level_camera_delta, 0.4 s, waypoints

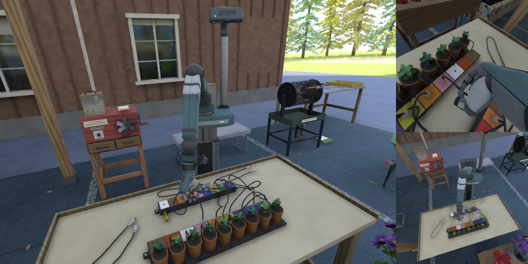R -31 582 676, 48 87 -7, -74 36 -57, 0, tips 18 37 107, 19 52 109, 7 45 62. Base. Camera 712, -2 37 93, 100 5 0

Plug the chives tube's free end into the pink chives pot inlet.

R499502499500500500500t501510495i503490494m500499501 B500500500
